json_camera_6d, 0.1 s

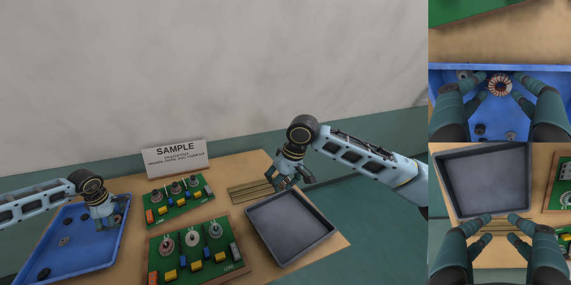R 231 146 504, 0 81 58, -96 16 -23, 24, tips 19 -20 131, 19 20 131, -19 20 131, -19 -21 131. L -386 300 557, 0 81 58, 25 56 -79, 42, tips 19 29 131, 19 -29 131, -19 -29 131, -19 29 131. Base. Camera 589, 0 -81 -58
{"right": {"position": [0.231, 0.146, 0.504], "rotation": [0.279, 0.562, -0.778, -0.960, 0.160, -0.229], "gripper": 0.024, "thumb": [0.019, -0.020, 0.131], "index": [0.019, 0.020, 0.131], "middle": [-0.019, 0.020, 0.131], "ring": [-0.019, -0.021, 0.131]}, "left": {"position": [-0.386, 0.300, 0.557], "rotation": [0.969, -0.142, 0.203, 0.248, 0.563, -0.788], "gripper": 0.042, "thumb": [0.019, 0.029, 0.131], "index": [0.019, -0.029, 0.131], "middle": [-0.019, -0.029, 0.131], "ring": [-0.019, 0.029, 0.131]}, "base": [0.000, 0.000, 0.000]}

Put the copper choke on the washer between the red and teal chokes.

{"right": {"position": [0.231, 0.146, 0.504], "rotation": [0.279, 0.562, -0.779, -0.960, 0.160, -0.229], "gripper": 0.024, "thumb": [0.019, -0.020, 0.131], "index": [0.019, 0.021, 0.131], "middle": [-0.019, 0.020, 0.131], "ring": [-0.019, -0.021, 0.131]}, "left": {"position": [-0.386, 0.300, 0.557], "rotation": [0.969, -0.143, 0.202, 0.248, 0.563, -0.788], "gripper": 0.027, "thumb": [0.019, 0.017, 0.131], "index": [0.019, -0.017, 0.131], "middle": [-0.019, -0.017, 0.131], "ring": [-0.019, 0.017, 0.131]}, "base": [0.000, 0.000, 0.000]}
